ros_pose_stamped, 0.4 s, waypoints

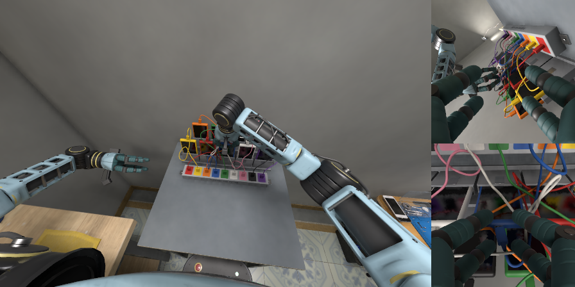R 531 18 188, 34 0 -94, 0 100 0, 18, tips 18 -17 131, 19 17 131, -19 16 131, -19 -16 131. L 403 332 151, 11 -97 -21, 58 24 -78, 42, tips 19 29 131, 19 -29 131, -19 -30 131, -19 29 131. Base. Camera 130 11 624, 66 8 -75, 13 -99 0
right_pose: {position: {x: 0.5305, y: 0.0184, z: 0.1879}, orientation: {x: -0.002, y: 0.985, z: 0.002, w: 0.174}}
right_gripper: {position: 0.0175}
right_thumb: {thumb_x: 0.0184, thumb_y: -0.0171, thumb_z: 0.1311}
right_index: {index_x: 0.0186, index_y: 0.0166, index_z: 0.1311}
right_middle: {middle_x: -0.0186, middle_y: 0.0164, middle_z: 0.1311}
right_ring: {ring_x: -0.0186, ring_y: -0.0163, ring_z: 0.1310}
left_pose: {position: {x: 0.4033, y: 0.3320, z: 0.1506}, orientation: {x: 0.204, y: 0.751, z: -0.582, w: 0.234}}
left_gripper: {position: 0.0424}
left_thumb: {thumb_x: 0.0190, thumb_y: 0.0293, thumb_z: 0.1311}
left_index: {index_x: 0.0186, index_y: -0.0293, index_z: 0.1311}
left_middle: {middle_x: -0.0186, middle_y: -0.0296, middle_z: 0.1312}
left_ring: {ring_x: -0.0186, ring_y: 0.0293, ring_z: 0.1310}
base: {forward: 0.0000, left: 0.0000, turn_left: 0.000}

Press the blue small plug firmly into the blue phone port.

right_pose: {position: {x: 0.5271, y: 0.0177, z: 0.1873}, orientation: {x: -0.006, y: 0.985, z: 0.002, w: 0.174}}
right_gripper: {position: 0.0171}
right_thumb: {thumb_x: 0.0190, thumb_y: -0.0166, thumb_z: 0.1307}
right_index: {index_x: 0.0186, index_y: 0.0162, index_z: 0.1312}
right_middle: {middle_x: -0.0186, middle_y: 0.0253, middle_z: 0.1330}
right_ring: {ring_x: -0.0186, ring_y: -0.0178, ring_z: 0.1314}
left_pose: {position: {x: 0.4037, y: 0.3323, z: 0.1503}, orientation: {x: 0.204, y: 0.752, z: -0.582, w: 0.234}}
left_gripper: {position: 0.0428}
left_thumb: {thumb_x: 0.0190, thumb_y: 0.0295, thumb_z: 0.1312}
left_index: {index_x: 0.0186, index_y: -0.0295, index_z: 0.1312}
left_middle: {middle_x: -0.0186, middle_y: -0.0297, middle_z: 0.1311}
left_ring: {ring_x: -0.0186, ring_y: 0.0298, ring_z: 0.1309}
base: {forward: 0.0001, left: 0.0000, turn_left: 0.000}
